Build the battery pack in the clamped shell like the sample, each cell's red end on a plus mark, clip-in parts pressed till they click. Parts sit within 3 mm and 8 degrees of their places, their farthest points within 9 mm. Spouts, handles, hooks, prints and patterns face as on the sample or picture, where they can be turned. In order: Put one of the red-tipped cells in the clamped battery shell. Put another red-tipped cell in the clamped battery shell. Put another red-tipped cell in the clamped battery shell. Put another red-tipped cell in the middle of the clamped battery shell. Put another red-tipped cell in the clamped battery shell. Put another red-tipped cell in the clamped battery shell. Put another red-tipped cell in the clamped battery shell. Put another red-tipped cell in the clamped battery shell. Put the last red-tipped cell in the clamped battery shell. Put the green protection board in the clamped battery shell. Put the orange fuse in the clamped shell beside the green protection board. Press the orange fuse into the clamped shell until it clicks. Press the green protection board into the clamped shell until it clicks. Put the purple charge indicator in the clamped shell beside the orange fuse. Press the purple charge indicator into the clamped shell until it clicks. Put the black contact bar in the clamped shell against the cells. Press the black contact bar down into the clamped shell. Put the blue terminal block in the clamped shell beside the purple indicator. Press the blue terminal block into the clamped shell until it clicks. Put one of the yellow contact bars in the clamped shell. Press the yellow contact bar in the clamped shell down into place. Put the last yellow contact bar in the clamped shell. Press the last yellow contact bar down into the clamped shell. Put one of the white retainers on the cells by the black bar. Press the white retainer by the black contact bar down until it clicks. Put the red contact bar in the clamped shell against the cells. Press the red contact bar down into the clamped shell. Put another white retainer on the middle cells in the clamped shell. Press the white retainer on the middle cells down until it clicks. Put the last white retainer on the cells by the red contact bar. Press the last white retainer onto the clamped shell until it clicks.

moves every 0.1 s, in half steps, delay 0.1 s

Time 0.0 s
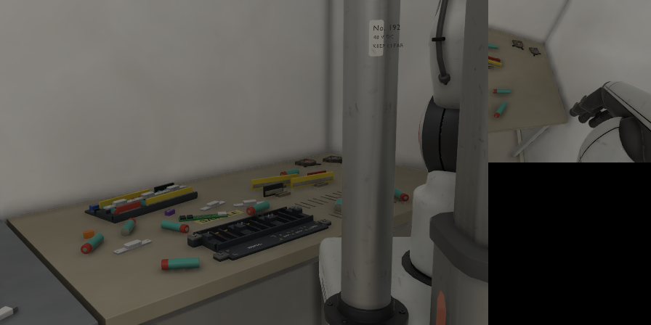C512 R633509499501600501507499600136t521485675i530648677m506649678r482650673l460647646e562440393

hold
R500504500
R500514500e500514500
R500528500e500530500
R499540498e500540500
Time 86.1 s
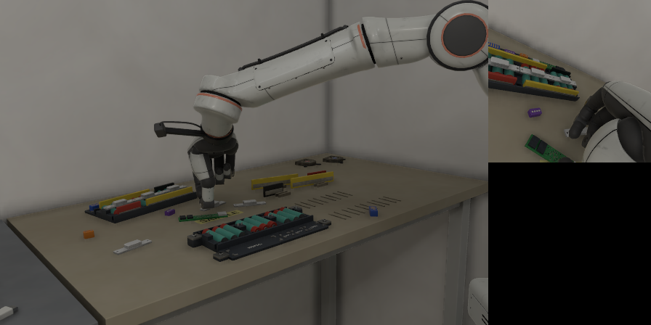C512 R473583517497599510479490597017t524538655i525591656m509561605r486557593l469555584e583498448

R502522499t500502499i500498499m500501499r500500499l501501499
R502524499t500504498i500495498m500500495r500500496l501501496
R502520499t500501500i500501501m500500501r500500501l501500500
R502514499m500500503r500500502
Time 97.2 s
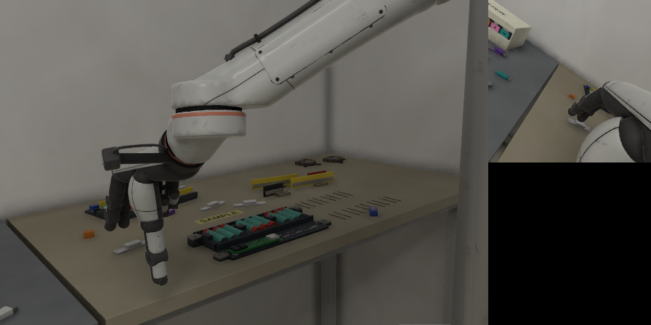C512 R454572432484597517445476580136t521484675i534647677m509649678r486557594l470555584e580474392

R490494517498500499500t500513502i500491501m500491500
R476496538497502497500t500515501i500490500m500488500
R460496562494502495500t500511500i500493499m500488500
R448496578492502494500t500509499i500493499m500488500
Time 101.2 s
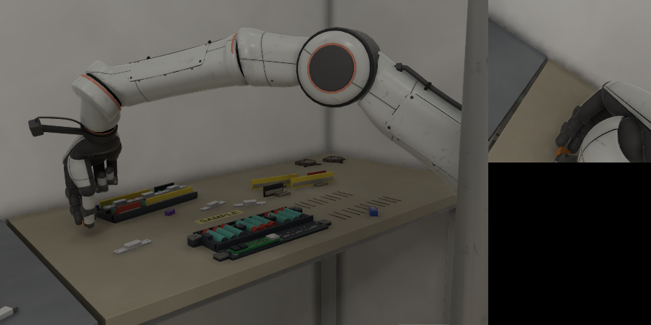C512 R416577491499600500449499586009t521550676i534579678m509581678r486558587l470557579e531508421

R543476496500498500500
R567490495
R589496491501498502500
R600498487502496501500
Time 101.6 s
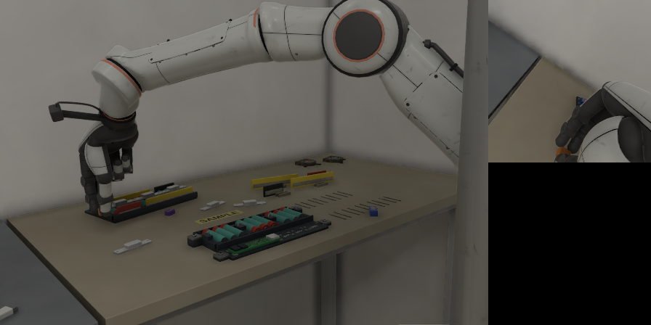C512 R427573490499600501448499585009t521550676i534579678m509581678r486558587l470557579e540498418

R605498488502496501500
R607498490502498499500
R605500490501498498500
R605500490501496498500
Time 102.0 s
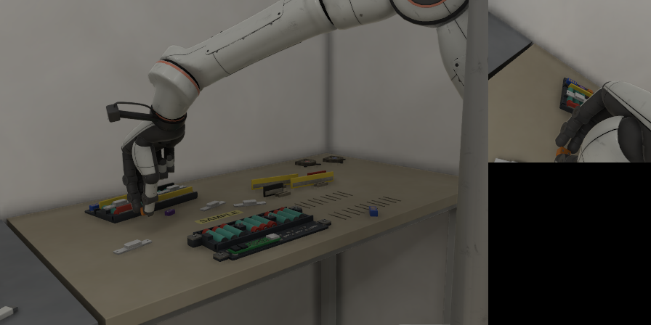C512 R449572487497600503446495584009t521550676i534579678m509581678r486558587l470557579e559483412

R605500490500496500500
R607500490500498500500
R605500490501498498500
R605500490501496498500
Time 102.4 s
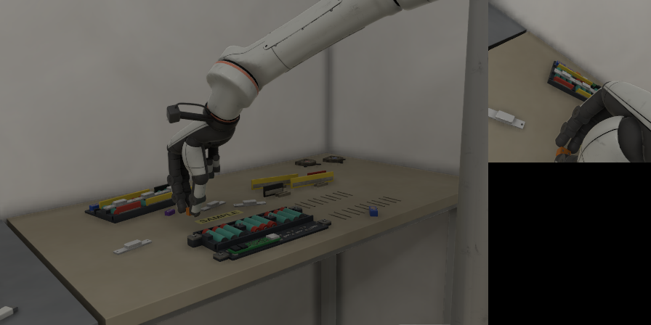C512 R472573485495600505443493582009t521550676i534579678m509581678r486558587l470557579e577475404

R605500490500496500500
R605500490500498500500
R607498490502498499500
R604498491
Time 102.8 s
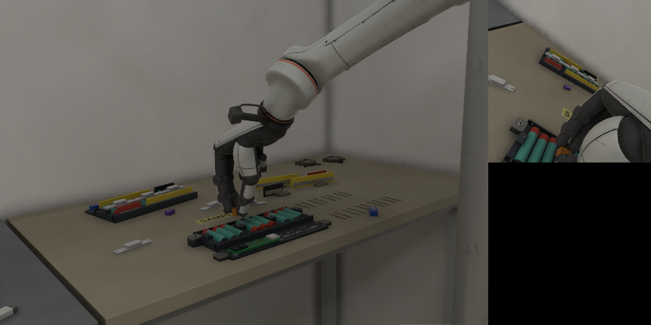C512 R495573482494600507442491581009t521550676i534579678m509581678r486558587l470557579e593472394

R595504491499498498500
R579510494499496498500
R557524496
R529534498
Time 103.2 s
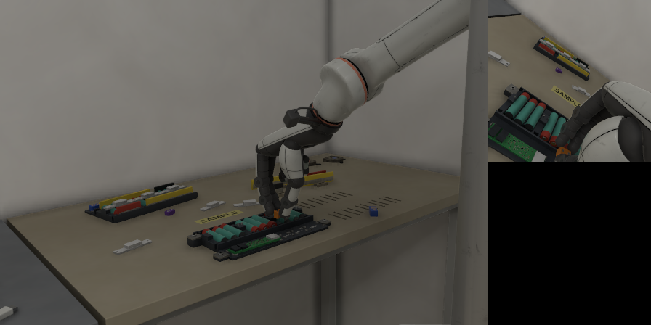C512 R514575480493599508440490579009t521550676i534579678m509581678r486558587l470557579e605473382

R510534499499500498500t501504500r500501499l500500499
R504522501
R502508501
R502502499
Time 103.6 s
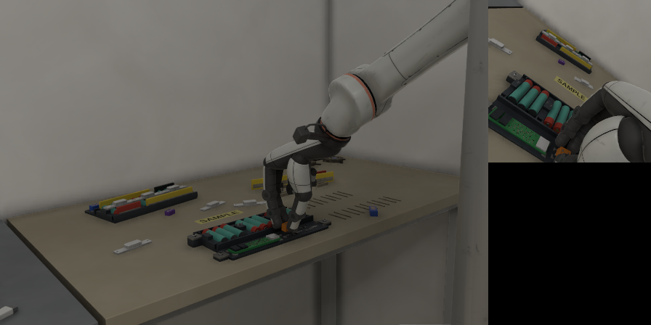C512 R516581480494600507440490579009t522550677i534579678m509581678r486559586l469557578e604473382

R502500499
hold
hold
R501502502500502500500
R499506502501506498500
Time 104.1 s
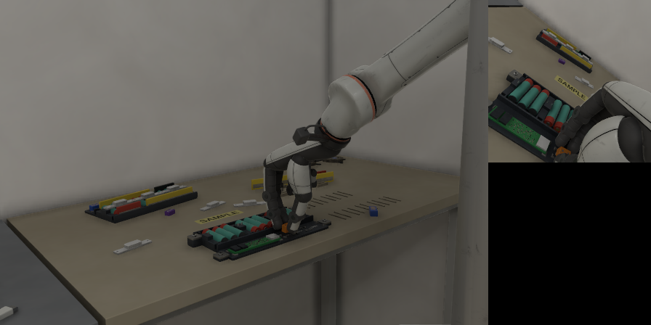C512 R517581480494600507440490579009t522550677i534579678m509581678r486559586l469557578e604473382

R499508502
R500508500502502499500
R502506499
R502504499
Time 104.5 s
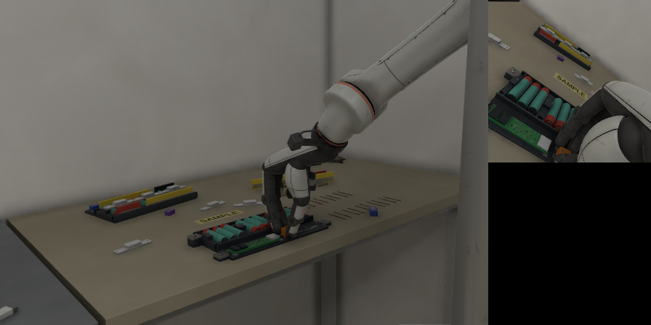C512 R516583481495600508442491581009t522550677i534579679m509581678r486559586l469557578e603473384

hold
hold
Rt501503499
Rt500501500i500499500m500499500
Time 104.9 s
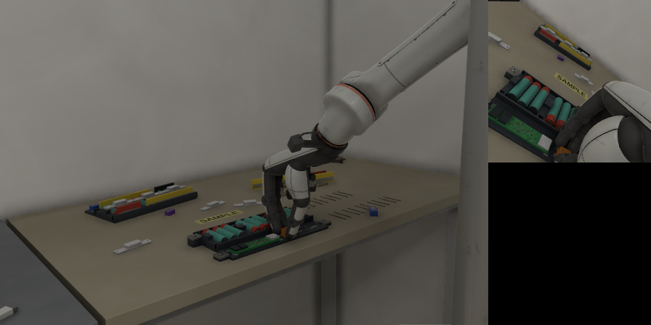C512 R516584481495600509442490581009t522550677i534579679m509581678r486559586l469557578e603473384

R502498499t500499500i500501500m500501500
Rt500499500i500501500
R502492499t500498500i500502500m500502500
R502484499t500498500i500502500m500503500
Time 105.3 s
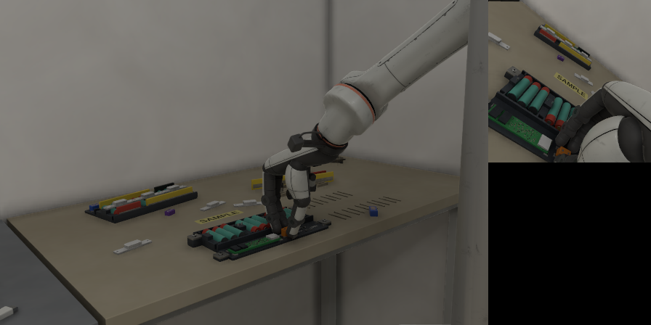C512 R516583481495600508442490581011t522549677i534580679m509582678r486559586l469557578e603473384

R502482499t500497500i500503500m500503500
R502488499t500499500i500505500r500500503l500500502
Rl501498504
Rt500501500i500502500r500501504l501498504
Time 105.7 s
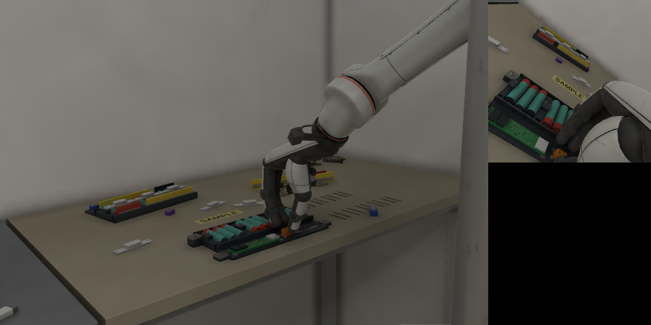C512 R516581480495600509442490581017t522546677i534585679m509585678r486558587l469557579e604473382

Rr500500503l501499503
Rr499500503l501500502
R501498502498500501500t500505499i500495499m500497500r500498504l500501502
R501498504495498497500t500507499i500493499m500495500
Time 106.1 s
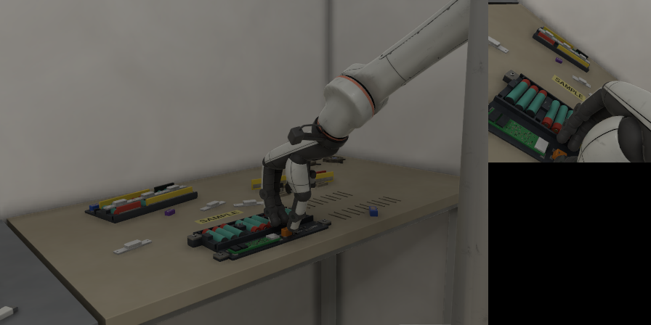C512 R516581480495600508442491581017t522547677i534585679m509585678r486559592l470555583e604473382

R501496504490496495500t500506500i500494500m500495500l500500501
R499496502488496495500t500504500i500495500m500495500
R499496502493496496500t500503500i500495500m500495500
R501498502495498497500t500504500i500495500m500494500
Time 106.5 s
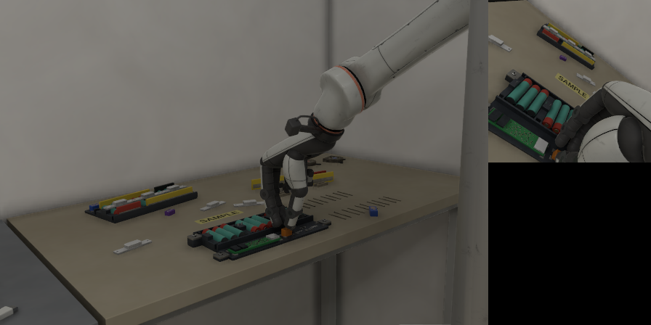C512 R516580481498600502440498580003t522554677i534578678m509579678r486557594l470555585e602473385

R502500501t500504500
R504510499t500502500i500499500m500499500
R503520497t500508497i499495498m499495498r500500498l501500499
R503528497t502519493i497490496m499491496r500500496l501501497
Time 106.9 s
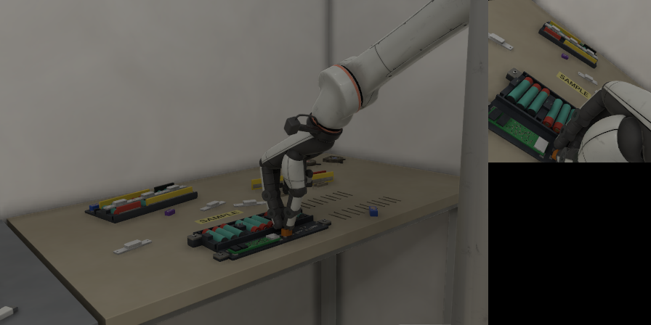C512 R516581481499600500439499579000t522557677i534574678m509573677r486557594l470555584e600472386

R505534494t503531486i496485493m499486493r500500496l501501496
R507540494t504533485i496484493m499486493r500500496l501501496
R507544494r500500496l501501496
R505544494498500499500i495486494r500500496
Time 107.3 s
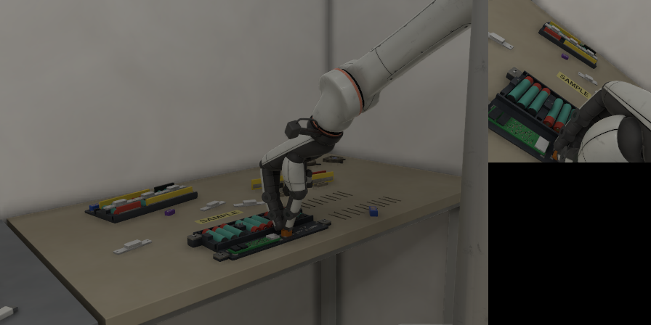C512 R516582481499600501439498579000t522560676i534570677m510570675r486557589l470556580e600472387

R505540494m497488495r500501496l500501497
R505522494r499501496l500501497
R503502497r499501496l500501497
R504490499r499501496l500501497
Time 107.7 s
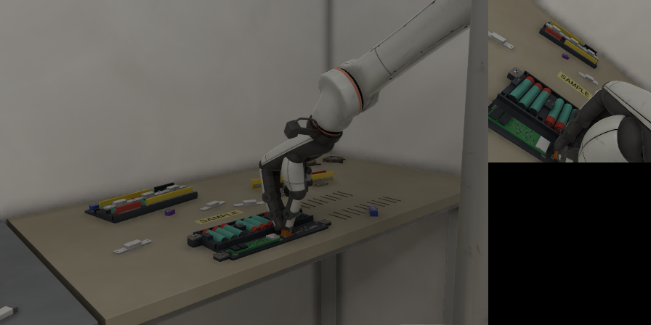C512 R516581481499600501439499579000t521561675i533571677m508569675r486558584l470558576e600472386

R504480501l500501497
R502480501t504531486r500502498l500501498
hold
Rr500502499
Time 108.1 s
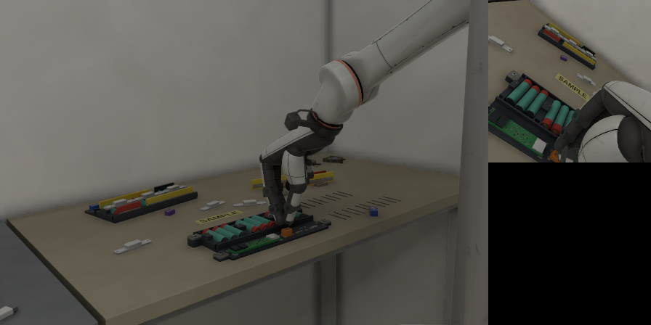C512 R516579481499600500439499579000t521561675i533571677m508569676r486559580l469559573e601473385

Rm500488493r499502499
hold
hold
Rt503525489i498489495m497492495r500501497l499501498
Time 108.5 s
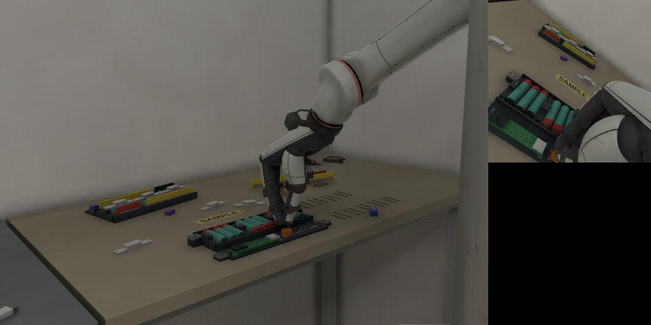C512 R516579481499600500439499579000t522560676i533571677m511570676r485561580l469560572e601473385

R501500498t502517493i499493497m497495498l499501497
Rt501509496i499497499m497499500r500501497
R502500499t500500499i500501500m499503502r500501497l500501498
Rt500498500i500502501m500504502r500501501l501499502
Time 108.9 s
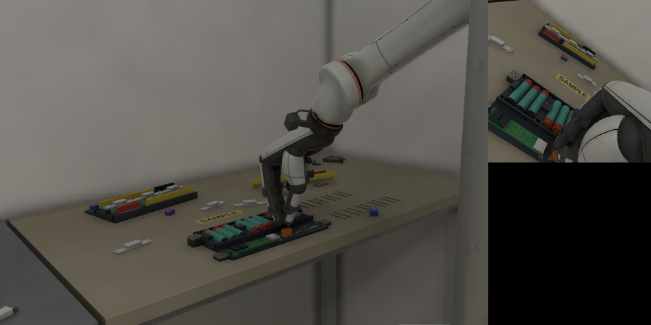C512 R516579481499600500439499579000t522560675i534572678m508570676r486562576l467561569e601473385

Ri500501500r500499505l502498505
R502498499r500498507l502497506
R500494500t501506498i499497499m500497499r500498506l502498505
R494490493t502518493i498491496m499491495l501499503
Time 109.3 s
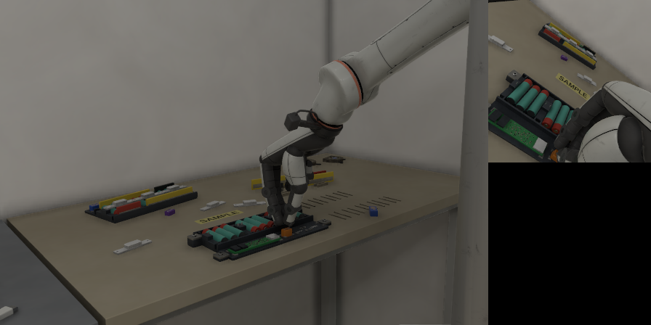C512 R516579481499600500439499579000t522558675i534574678m508574678r486560582l469558574e601473385

R483490484t504530487i496485494m499485492r500499500l501500500
R467494472502500501500t503523490i497489495m499489494r500501496l500501497
R450496458503500503500t502513494i498493497m500494497
R447498453503500503500t501505498i499497499m501499500r500501496l500501497
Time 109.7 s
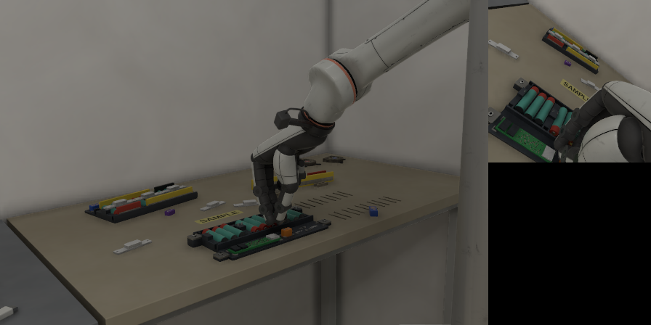C512 R510577477499600501439498580000t522563674i534573678m506570676r486560582l469558574e602473385

R450500458t500497500i500500501m502503501r500501497l500501497
R464508469501498502500t500496501i500501501l500501499
R483518484m500502501r500500502l501500502
R496520493r500499505l501499504
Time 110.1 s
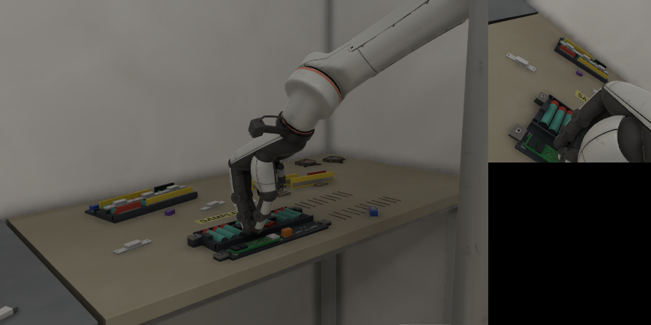C512 R501578469498600503439496579000t522560674i535574679m508572677r486561578l468559571e602472387

R501516498t499499500r500498505l501498505
R504516499501500502500t501511496i498494497m500494497r500498504
R502520499t502524490i496488494m500488493r500499501
R504524499t503527489i496487494m500487493r500501497l500501497
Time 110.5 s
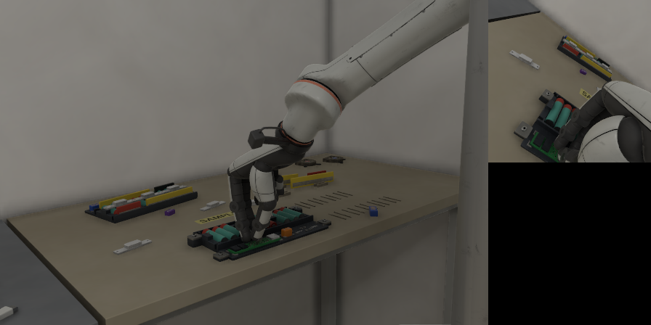C512 R500582469497600503439495579000t522561674i534572678m507571677r486559585l469557577e600472388

R508534498t502518493i498491497m500492496l501501497
R509540495t501509496i499496499m500496498r499501496l501501497
R509546495t502511496i499496499m500496498r499501496l500501497
R509548495t503523491i497490496m499490495r499501497l500501498
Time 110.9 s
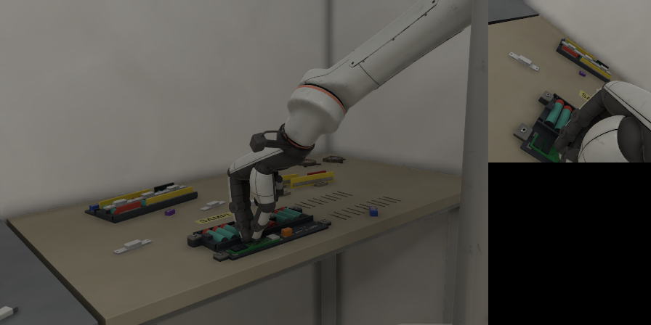C512 R499583469494600505439493579000t521561674i533570677m508571676r486560581l469558573e600472389

R511548495t504529488i497488495m499488493r500502499
R509538495r500501500
R507518496
R507502496i495488494
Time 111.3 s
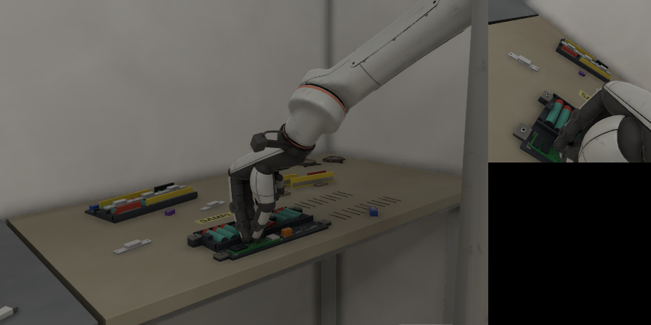C512 R500582469495600504439493579000t521564674i535570677m505569675r486561579l469559572e600472388

R503490497m503489494l500500501
R501484498t504525489i494485493
hold
Rl501500500
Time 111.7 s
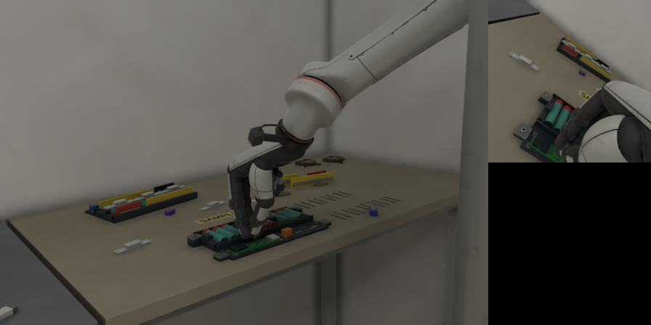C512 R500580468497600503439495579000t523566673i534574678m509570676r486561579l468559572e601473388

hold
hold
R502490499t502520490i496485494m498491494r500500501l500499501
R501482502t501503496i499498498m499502498r500500504l500500504
R496470507t500484501i501508499m499515501r500497510l501499507
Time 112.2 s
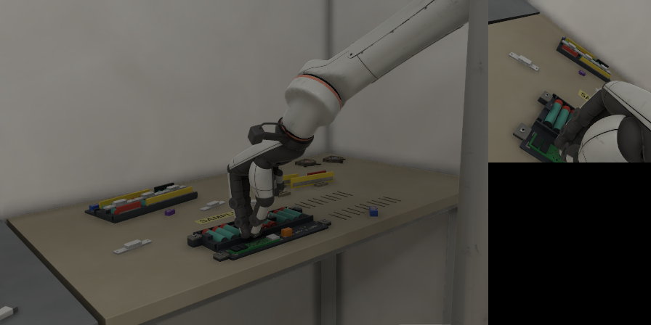C512 R500580468497600503439496579000t523567673i534575678m509570676r486561579l468559572e601472388

R490466515500498500500t500476503i502514501m500516502r500496512l501498506
R473474535500492500500i502513502m500517504l501498505
R455488553499488498500t500489502i500507501m500507502
R442496567498486499500t500498501r500500502l500500502
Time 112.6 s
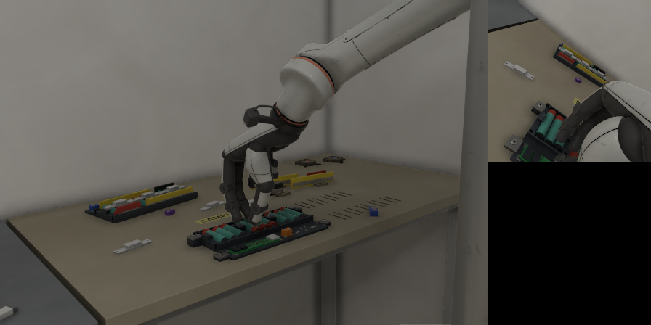C512 R497574472497600503437496577020t522546675i536588679m508587678r486557592l469557580e599472389

R438498574498486501500l500500502
R435498577501484502500i499499499m501499499l501500502
R435498577501484502500t499501500
R435498577501484502500l501499502
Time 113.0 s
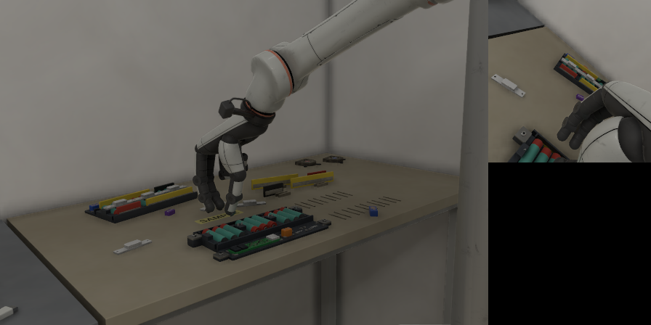C512 R483573488499600501428498569024t522544676i535589679m508589679r486557594l469557582e583474403

R435498577501486502500
R433498578502484501500t500501500
R435498577503484503500
R436498575501486504500
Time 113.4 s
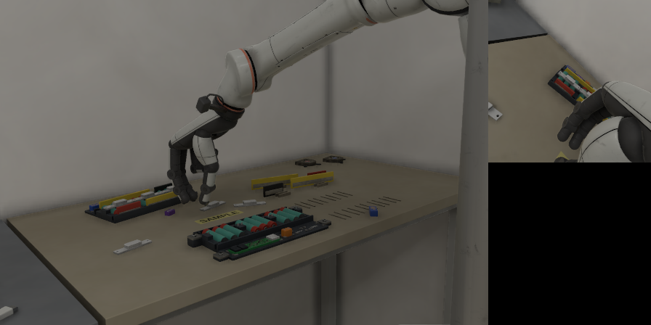C512 R469573506500600500420500560022t522545676i534588678m509588678r486557594l470556584e569481419

R437500570501486502500
R448506559501488502500
R463514544503492503500
R480524525503496503500i500499500
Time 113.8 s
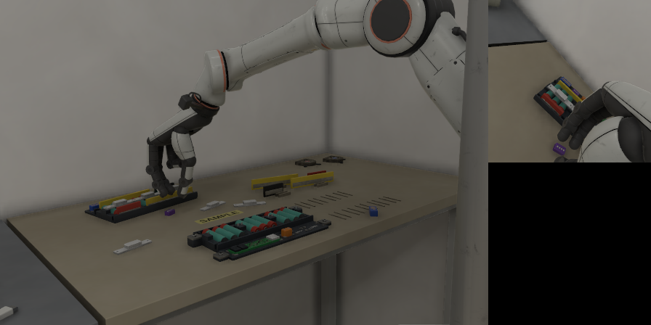C512 R456574521500600499414501551022t522545676i534588678m509588678r486557594l470556584e556494434

R492534509
R498530501
R502516499
hold
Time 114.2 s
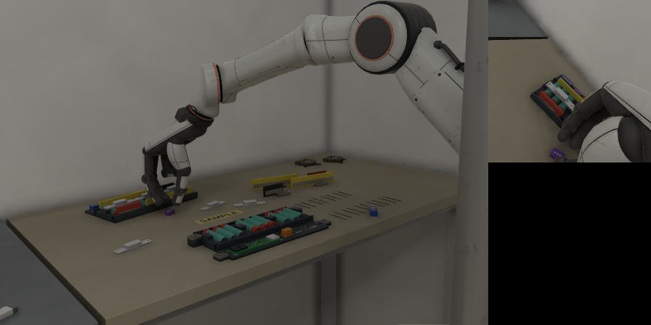C512 R453580525499600500413499549021t522545676i534587678m509588678r486557594l470556584e553498437

R501500498
hold
hold
hold
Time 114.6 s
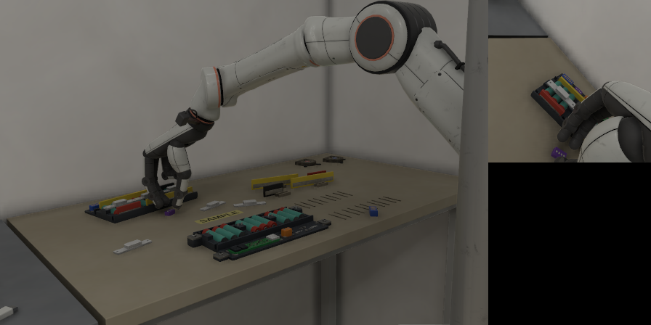C512 R453581525499600501413499549021t522545676i534587678m509588678r486557594l470556584e553498437

hold
R501496498
hold
R501496498
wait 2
R503508497500498500500
R504518499
R504522499
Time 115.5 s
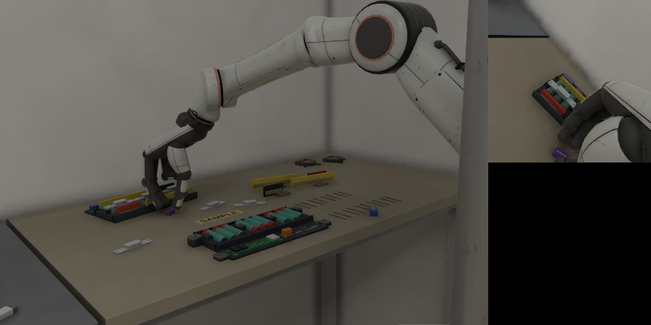C512 R453582524499600501413499549021t522545676i534587678m509588678r486557594l470556584e553498437

R502516499
R502510499
hold
Rm501504501
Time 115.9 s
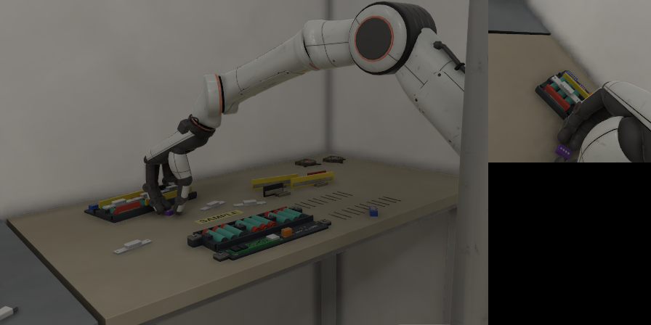C512 R453585525499600501413498549020t522545676i534587678m509585677r486557594l470556584e553498438

Rm501504501
Ri500499500m500501501
Rt499503501i500495500m500496501
hold
R501502498t499504500i500495500m500494500
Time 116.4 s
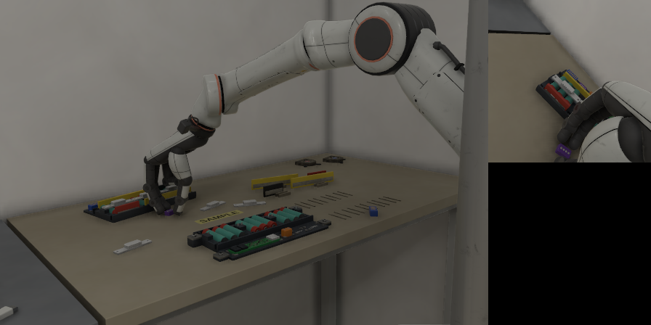C512 R453585525499600501413499549019t522545676i534586678m509587678r486557594l470556584e553499438

Rt499507499i500495500m500494499
Rt500507499i500495500m500494499
Ri500495500m500494500
Rt500504498i499499499m500499499
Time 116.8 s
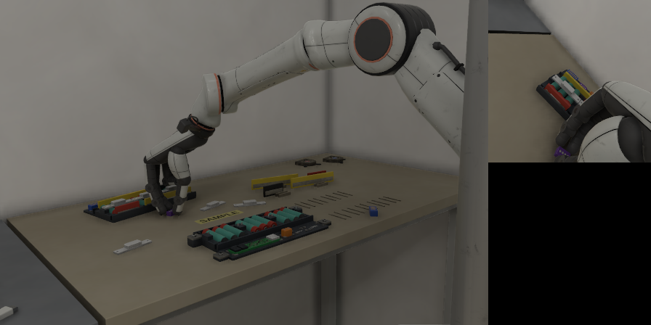C512 R453585524499600500413499549010t521548677i534580678m509580678r486557594l470556584e553499438

Rt500506498i499499499r500501497l500500497
R502498499r500500496
R502488499r500500496l501500496
R502464499m499498499r500500496l501501497
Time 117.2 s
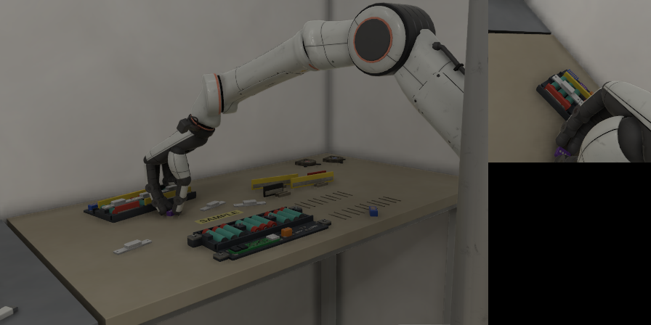C512 R453585525499600500413499549010t521548677i534580678m509580678r486557591l470556582e553499438

R501440498
R507440494t501504499r500501497l500501498
R516454489500502500500
R539474478500506500500
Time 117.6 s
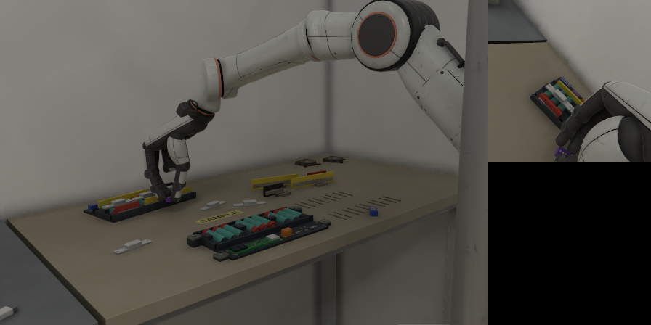C512 R453575524499600501413499549010t521549677i534580678m509580678r486558587l470557579e554497436

R565488465501510502500
R583494455501514502500
R594498450501516502500
R596498449502514501500
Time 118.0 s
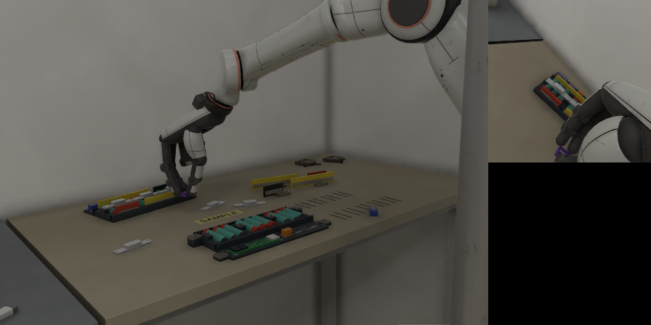C512 R466572518497600501416497555010t521549677i534580678m509580678r486558586l470557578e564486427

R595498447502514501500
R597498447500516500500
R598500449500516500500
R596500449500514500500
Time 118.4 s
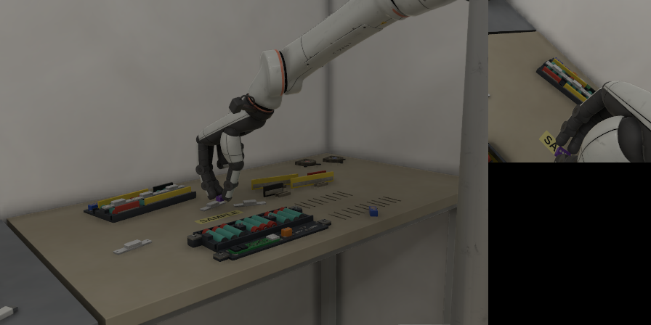C512 R486572506495600504424493565010t521549677i534580678m509580678r486558586l470557578e580476411

R597500447499514498500
R596498449499516498500
R594500450502516499500
R588504453502514499500
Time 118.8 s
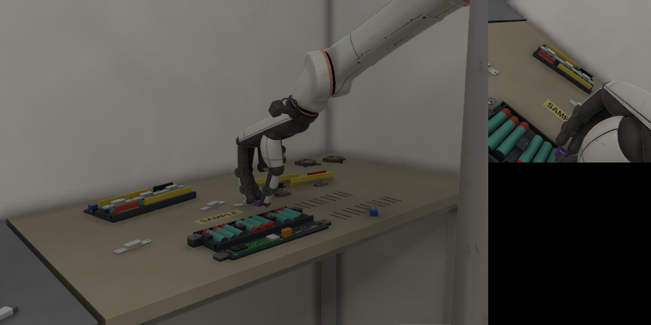C512 R507572495494600506432491573010t521549677i534580678m509580678r486558586l470557578e594472394

R574510462499510498500
R551524475499506496500
R528536488499504496500
R511534495
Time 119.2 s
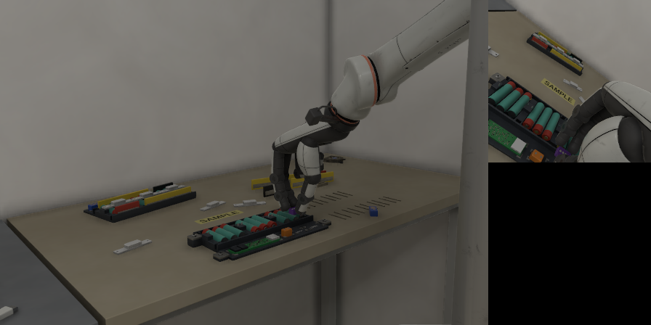C512 R522575486493599508439489578010t521549677i534580678m509580678r486558586l470557578e604473380

R504522499
R502508501t499504499i499497499
hold
R502500499
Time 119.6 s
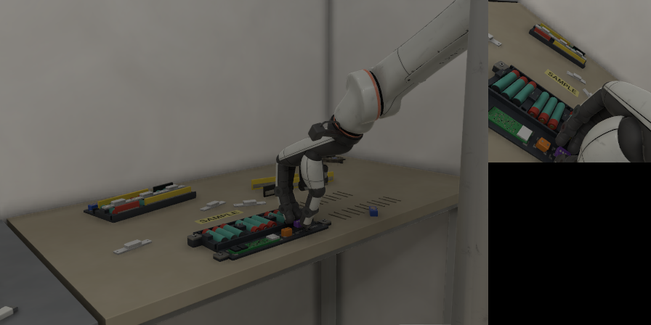C512 R523581486494600508439491579010t521549677i534580678m509580678r486558586l470557578e603473381

hold
hold
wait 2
R501500502
hold
